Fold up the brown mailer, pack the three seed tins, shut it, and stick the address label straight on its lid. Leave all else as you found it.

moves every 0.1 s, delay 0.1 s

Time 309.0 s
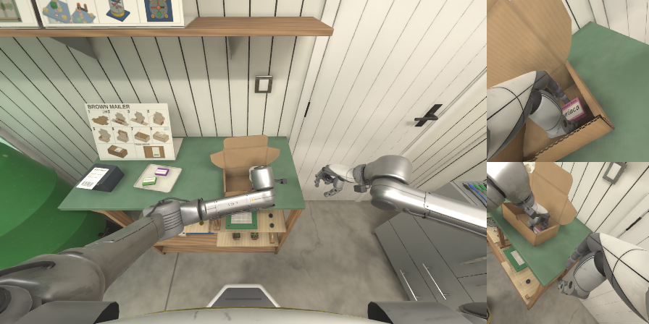C548 R577643336484598492458500591017t515527634i517575635m507547580r489544571e652577251 L519674363500600500511500401021t514474634i517424635m507452568r488453560e441628300 E500548

Lt501483496
Lt501483496
L498500499t501483496
Lt501483496
Lt501483496
Lt501483496
Lt501483496
Lt501487497i501512497
Lt500496499i500504499
Lt500501500i500499500
hold
Li500499500
Lt500501500i500499500
Lt499503500i500497500
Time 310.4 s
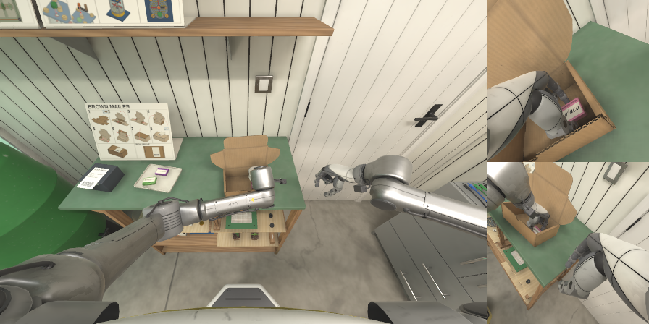C548 R577643336484598492458500591017t515527634i517575635m507547580r489544571e652577251 L519674363500600500511500401024t514477634i517422635m507452568r488453560e440628299 E500548

L499499500t499504500i500495500
hold
L499499499i500496501
Lt500499500
Lt500499500
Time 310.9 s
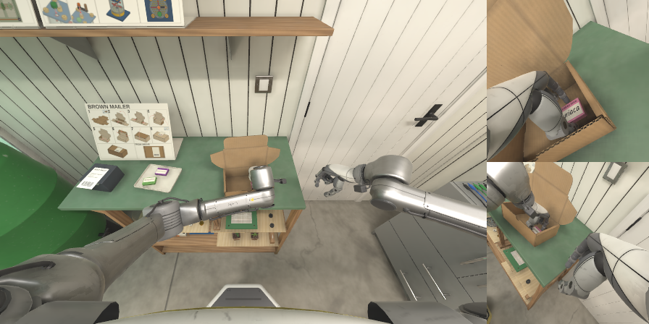C548 R577643336484598492458500591017t515527634i517575635m507547580r489544571e652577251 L519674363500600500511500401030t514480634i517418635m507452568r488453560e440628299 E500548

L499497499
L499488499
L499476499t500501500i500501500m500501504r500501503
L500462499m500501506r501503507e500489513
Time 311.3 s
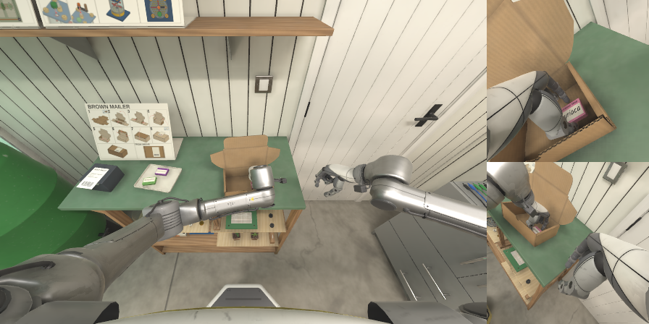C548 R577643336484598492458500591017t515527634i517575635m507547580r489544571e652577250 L518670363500600500511500401029t514480634i517417636m507452568r488453560e440627300 E500548

L498453499m500500506r501503507e500485516
L490451498t500501500i499500499m500500507r500502506e495487513
L479456496m500500506r500500504e486490509
L464472493r500500503e473496501
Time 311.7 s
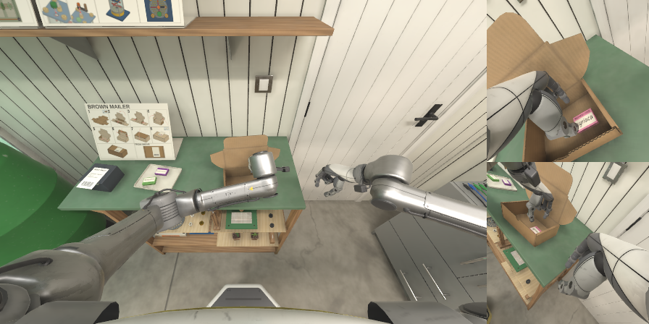C548 R577643336484598492458500591017t515527634i517575635m507547580r489544571e652577250 L516651363500600500511500401029t513481634i516418635m507453577r489457569e436622305 E500548

L451488492m500500502e461502493
L446497491e455504487
L446500490e454502484
L446500490e454500481
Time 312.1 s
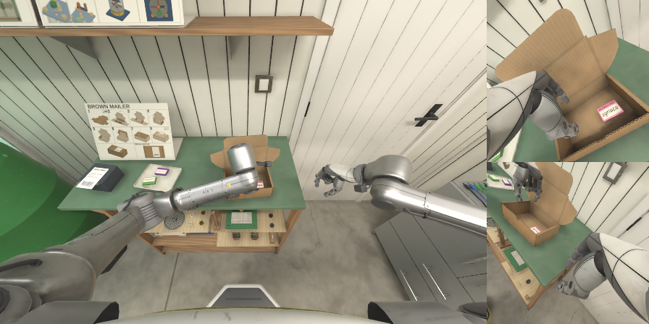C548 R577642336484598492458500591017t515527634i517575635m507547580r489544571e653577250 L496646359500600500511500401030t513481634i516417635m507453580r489457571e417623300 E500548

L446501490e454499479
L447501490e455496478
L446500491e455494476
L446500492e456491474
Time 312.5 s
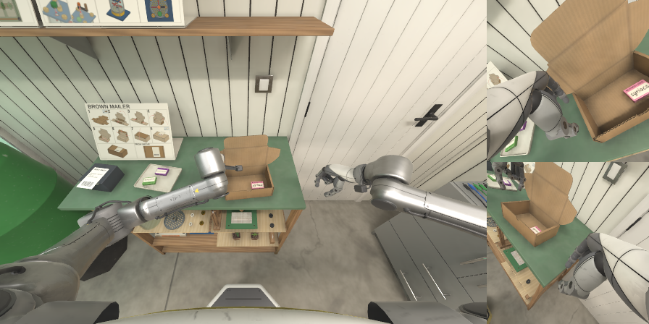C548 R578643336484598492458500591017t515527634i517575635m507547580r489544571e653577250 L472646356500600500510500401030t513481634i516417635m507453580r489457571e396622290 E500548

L446500494e458488473
L447500498e460484474
L447500502e462482475
L447500507e466480477
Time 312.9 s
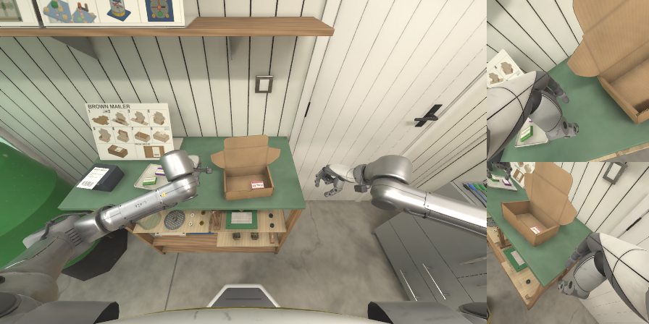C548 R578643336484598492458500591017t515527634i517575635m507547580r489544571e653577251 L449646354500600500510500401030t513481634i516417635m507453580r489457571e378615278 E500548

L447500510e470479479
L447500511e473478481
L447500511e476478482
L448499511e478478483
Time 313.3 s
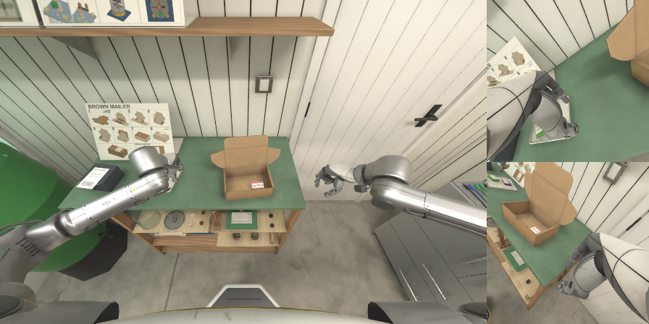C548 R578643336484598492458500591017t515527634i517575635m507547580r489544571e653577251 L426647359500600499510499401030t513481634i516417635m507453580r489457571e366605269 E500548

L448500510
L448499511
L449499511
L451499510
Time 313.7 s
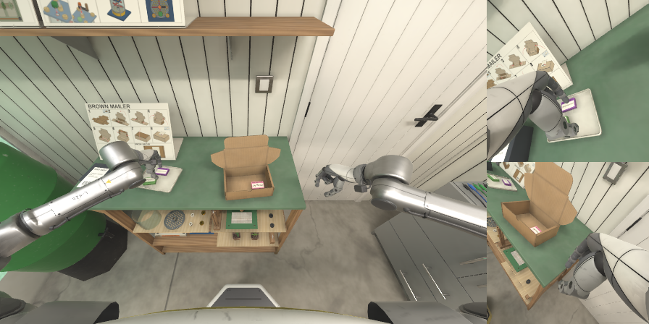C548 R578643337484598492458500591017t515527634i517575635m507547580r489544571e653577251 L403647365500600499510499401030t513481634i516417635m507453580r489457571e358596263 E500548

L455500509
L466500506
L478499504
L489499501
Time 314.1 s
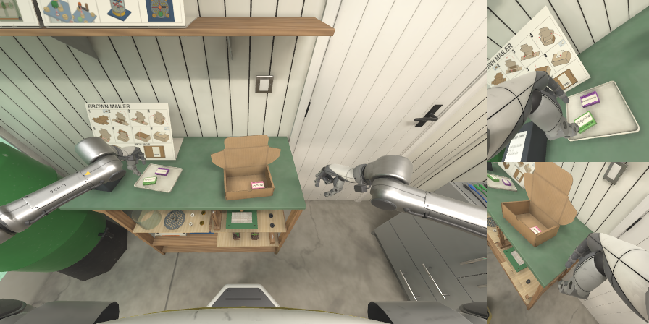C548 R578643337484598492458500591017t515527634i517575635m507547580r489544571e653577251 L386647369500600499510499401030t513481634i516417635m507453580r489457571e356591260 E500548

hold
L500499499
hold
hold
hold
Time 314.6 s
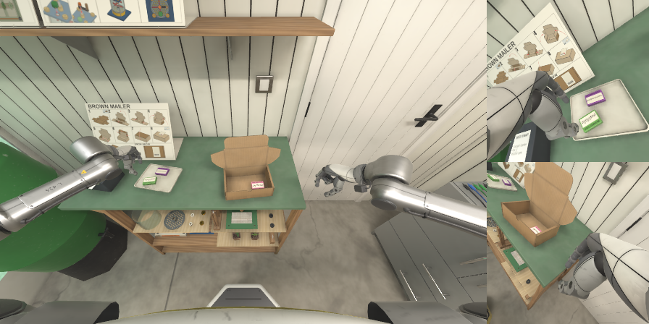C548 R578643337484598492458500591017t515527634i517575635m507547580r489544571e653577251 L384647369500600500511500401030t513481634i516417635m507453580r489457571e355591260 E500548

L501499499
L502499499
hold
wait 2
L501508498500499500500
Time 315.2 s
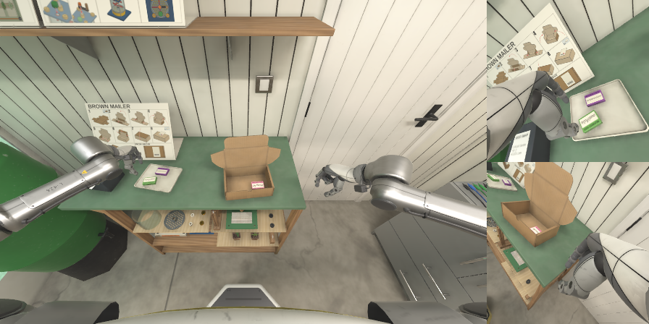C548 R578643337484598492458500591017t515527634i517575635m507547580r489544571e653577251 L384647369500600500511500401030t513481634i516417635m507453580r489457571e356591260 E500548

L501518498
L501528499
L502534499e509519501
L501535499e510520501
